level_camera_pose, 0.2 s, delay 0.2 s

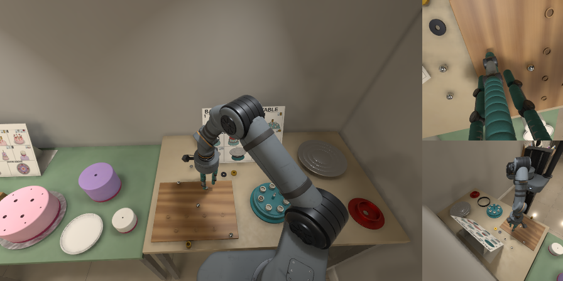R -17 802 483, 0 100 -1, 53 -1 -85, 40. Base. Camera 877, 0 73 68, 100 0 0
R496701371500600499553499415040 B500500500

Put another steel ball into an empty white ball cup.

R495702371500600500553500415040
